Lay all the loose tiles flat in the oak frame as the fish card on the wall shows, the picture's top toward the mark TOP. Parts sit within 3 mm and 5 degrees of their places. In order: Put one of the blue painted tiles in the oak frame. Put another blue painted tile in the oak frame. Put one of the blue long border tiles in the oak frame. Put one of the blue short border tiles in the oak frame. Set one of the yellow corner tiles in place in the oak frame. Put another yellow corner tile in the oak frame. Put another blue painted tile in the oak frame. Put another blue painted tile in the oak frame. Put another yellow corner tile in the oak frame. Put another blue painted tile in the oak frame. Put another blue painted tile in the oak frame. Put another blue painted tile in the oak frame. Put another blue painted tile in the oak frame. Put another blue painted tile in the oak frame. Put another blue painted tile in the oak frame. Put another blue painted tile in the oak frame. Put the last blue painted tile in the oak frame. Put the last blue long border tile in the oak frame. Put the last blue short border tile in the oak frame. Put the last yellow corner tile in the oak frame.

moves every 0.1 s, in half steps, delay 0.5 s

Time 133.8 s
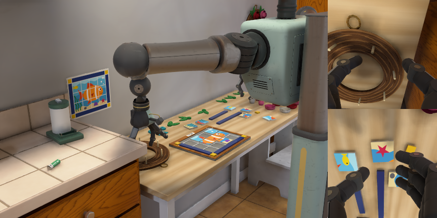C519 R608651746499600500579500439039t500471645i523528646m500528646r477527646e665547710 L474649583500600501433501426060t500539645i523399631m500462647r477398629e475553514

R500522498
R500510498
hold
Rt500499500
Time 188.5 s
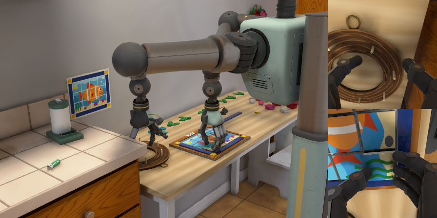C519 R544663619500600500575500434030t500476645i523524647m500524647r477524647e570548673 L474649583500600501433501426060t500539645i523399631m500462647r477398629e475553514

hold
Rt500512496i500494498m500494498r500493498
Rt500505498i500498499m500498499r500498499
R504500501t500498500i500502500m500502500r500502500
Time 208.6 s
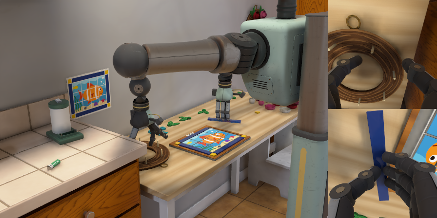C519 R567657677500600500459500409002t500489645i523509646m500509646r477509646e626558712 L474649583500600501433501426060t500539645i523399631m500462647r477398629e475553514

hold
hold
R502504498
R502510500
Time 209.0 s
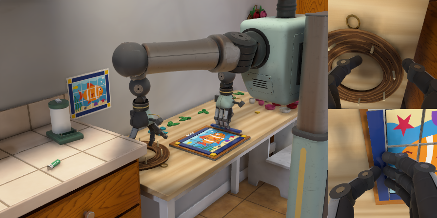C519 R567662665501600500434501425002t500489645i523509646m500509646r477509646e615558709 L474649583500600501433501426060t500539645i523399631m500462647r477398629e475552514

R502512500
R504512501
R504512501
R502510500
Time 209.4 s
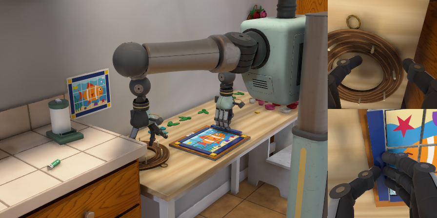C519 R567662665500600500434500425002t500489645i523509646m500509646r477509646e615559709 L474649583500600501433501426060t500539645i523399631m500462647r477398629e475553514

hold
hold
Ri500494498
Rt500509496i500497498m500496498r500497498
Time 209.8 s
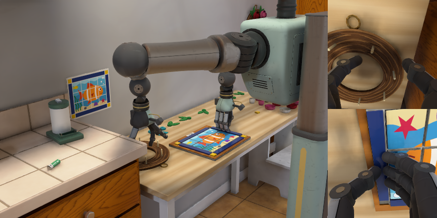C519 R567665665501600500434500425002t500489645i523509646m500509646r477509646e615561709 L474649583500600501433501426060t500539645i523399631m500462647r477398629e475553514

R502500500t500502499i500501500m500501500r500501500
R502498500t500497500i500504500m500504500r500504500
R502488498t500495500i500505500m500505500r500505500
R502474498
R505458503i500502500m500502500r500502500
R510448510t500499500
R521446525e533454509
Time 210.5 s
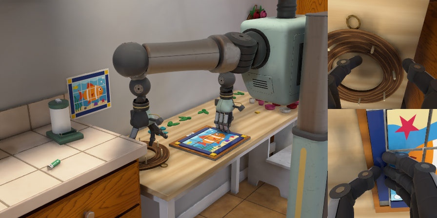C519 R567666665501600500434500425002t500489645i523509646m500509646r477510646e615562709 L474649583500600501433501426060t500539645i523399631m500462647r477398629e475553514

R530450535e541438509
R526466532e536452505
R520480523
R512494511
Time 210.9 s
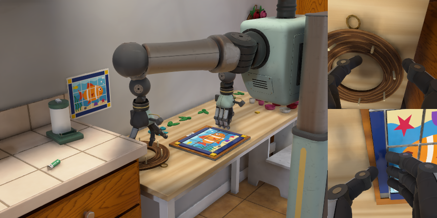C519 R567659666500600500434500425011t500485645i523514646m500514646r477514646e616558709 L474649583500600501433501426060t500539645i523399631m500462647r477398629e475553514

hold
hold
hold
hold
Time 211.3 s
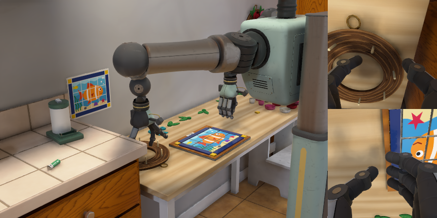C519 R572651672500600500434500425011t500485645i523514646m500514646r477514646e624548711 L474649583500600501433501426060t500539645i523399631m500462647r477398629e475553514

hold
R504500501
hold
hold
hold
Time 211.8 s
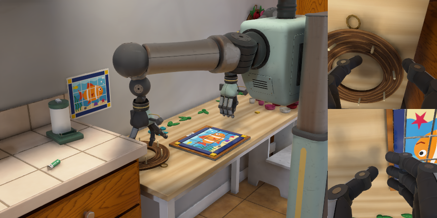C519 R573650673500600500434500425011t500485645i523514646m500514646r477514646e626547711 L474649583500600501433501426060t500539645i523399631m500462647r477398629e475553514

Rt500497501i500505502m500503501r500504502
R502498500t500483506i500523505m500517505r500520506
Rt500462506i500549503m500539505r500560500
Rt500451502i500570491m500549501r500569491
Rt500455497i500561485m500546496r500563482
Rt500469494r500541480
Rt500480494i500517490r500522486
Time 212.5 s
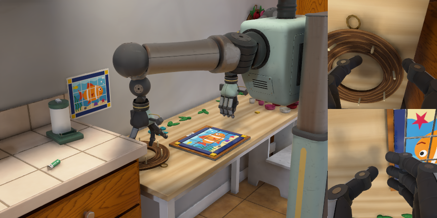C519 R573650673500600500434500425012t500484645i523514646m500514646r477514646e626547711 L474649583500600501433501426060t500539645i523399631m500462647r477398629e475553514

Ri500512491m500505498r500511492
Rt500494498i500510492r500504496
R504500503t500501499m500497499r500503497
R509500506500502500500t500506500m500493500
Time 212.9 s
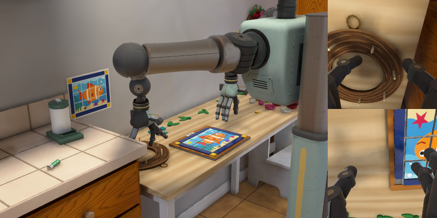C519 R573650673500600500434500425085t500450651i523568649m500553652r477571648e627547711 L474649583500600501433501426060t500539645i523399631m500462647r477398629e475553514

R515500515t500510500m500490500
R523498527502502500500t500511500m500490500
R531498539502504502500t500510499m500489499
R536498544500504502500t500508499m500489499
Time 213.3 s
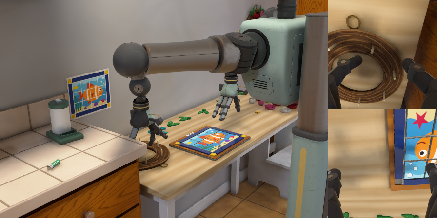C519 R573650673500600500434500425126t500426646i523597634m500574647r477600632e627547711 L474649583500600501433501426060t500539645i523399631m500462647r477398629e475553514

R539498547500504500500t500506499m500489499
R539498549500506500500t500506500m500489500
R537500549500506500500t500506500m500489501e551496498
R537500547500504500500t500508500m500489501
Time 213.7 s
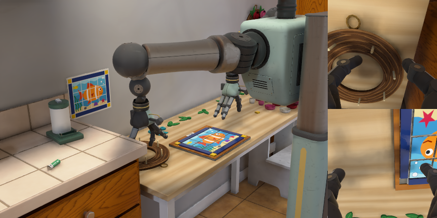C519 R576650677501600500433501426112t500434646i523602630m500564647r477599632e631547712 L474649583500600501433501426060t500539645i523399631m500462647r477398629e475553514

R537498547500504500500t500509500m500488500
R539498547500504500500t500509500m500488500
R539500547502504500500t500509500m500488500
R539500549502504500500t500509500m500488500
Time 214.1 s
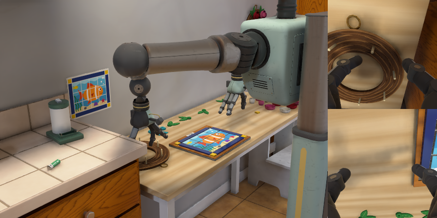C519 R583650687500600500430500428091t500442645i523602630m500551646r477599632e644548713 L474649583500600501433501426060t500539645i523399631m500462647r477398629e475553514

R539498549500506500500t500509500m500488500
R537498547500506500500t500509500m500488500e537498491
R537498547t500510500m500488500e535496491
R537498549502504500500t500511500m500489500
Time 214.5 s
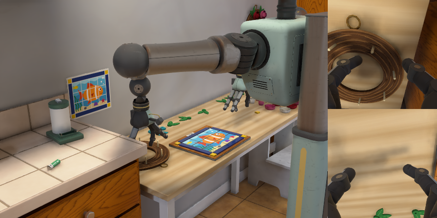C519 R590650696500600500428500431073t500449645i523602630m500539647r477599632e656548712 L474649583500600501433501426060t500539645i523399631m500462647r477398629e475553514

R537498547500506500500t500512500m500494500
R537498547500506500500t500512500m500496500
R537500549t500513500
R537500547502504500500t500513500
